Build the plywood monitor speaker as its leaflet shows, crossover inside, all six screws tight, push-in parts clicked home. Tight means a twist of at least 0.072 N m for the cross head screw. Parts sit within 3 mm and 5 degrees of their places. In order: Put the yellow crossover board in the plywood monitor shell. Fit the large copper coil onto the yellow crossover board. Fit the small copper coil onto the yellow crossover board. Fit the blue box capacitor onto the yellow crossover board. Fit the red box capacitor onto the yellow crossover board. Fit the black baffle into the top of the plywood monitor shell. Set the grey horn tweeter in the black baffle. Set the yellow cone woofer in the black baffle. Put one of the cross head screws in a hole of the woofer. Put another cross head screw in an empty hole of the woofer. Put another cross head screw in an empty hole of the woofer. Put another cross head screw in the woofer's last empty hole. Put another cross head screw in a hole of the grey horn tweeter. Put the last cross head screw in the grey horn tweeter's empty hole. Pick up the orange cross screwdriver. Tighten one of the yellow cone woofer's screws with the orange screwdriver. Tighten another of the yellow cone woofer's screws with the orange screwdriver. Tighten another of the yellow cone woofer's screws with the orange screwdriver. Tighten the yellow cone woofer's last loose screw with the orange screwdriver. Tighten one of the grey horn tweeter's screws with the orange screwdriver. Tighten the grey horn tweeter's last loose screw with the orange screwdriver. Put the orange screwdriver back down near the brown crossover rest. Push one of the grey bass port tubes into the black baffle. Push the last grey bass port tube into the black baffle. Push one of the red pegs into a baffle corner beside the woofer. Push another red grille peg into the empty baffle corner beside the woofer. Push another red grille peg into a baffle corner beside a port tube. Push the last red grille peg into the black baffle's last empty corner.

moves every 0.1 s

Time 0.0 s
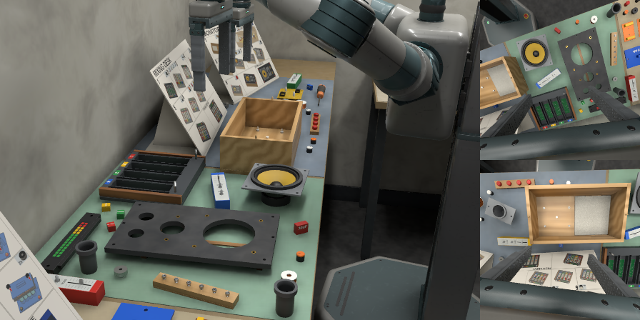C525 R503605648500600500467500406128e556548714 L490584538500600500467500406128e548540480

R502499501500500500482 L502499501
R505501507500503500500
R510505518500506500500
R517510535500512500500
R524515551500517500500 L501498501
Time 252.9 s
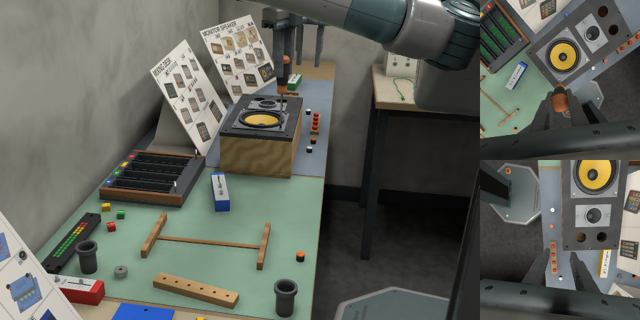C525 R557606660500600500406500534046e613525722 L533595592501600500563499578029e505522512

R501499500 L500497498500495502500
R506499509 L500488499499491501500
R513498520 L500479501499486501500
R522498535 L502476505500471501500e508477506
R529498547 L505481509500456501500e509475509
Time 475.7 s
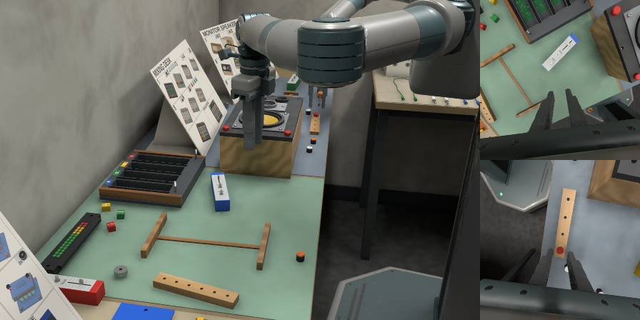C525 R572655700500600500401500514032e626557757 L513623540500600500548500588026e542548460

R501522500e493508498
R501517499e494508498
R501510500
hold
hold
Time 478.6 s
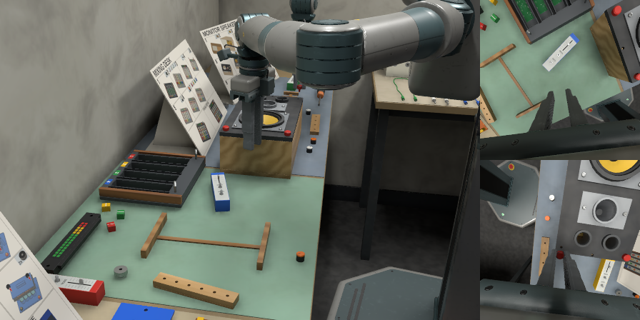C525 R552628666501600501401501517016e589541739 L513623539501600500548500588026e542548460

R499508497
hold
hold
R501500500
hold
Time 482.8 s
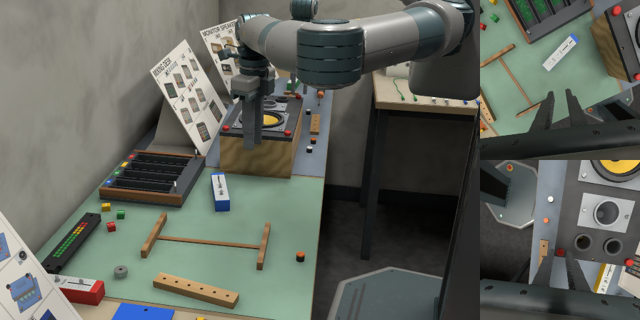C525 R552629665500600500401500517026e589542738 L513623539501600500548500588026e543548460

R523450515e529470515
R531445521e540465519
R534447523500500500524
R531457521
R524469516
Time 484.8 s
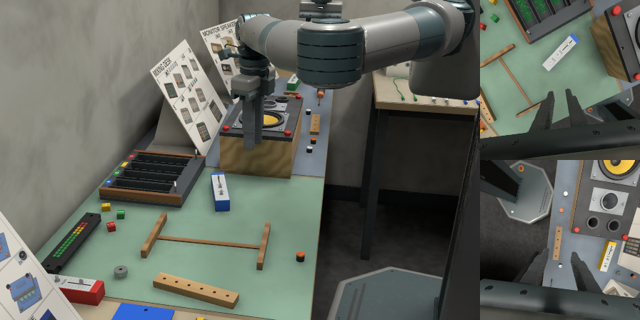C525 R566605675500600500401500517050e609528748 L513623539500600500548500588026e542548460

done
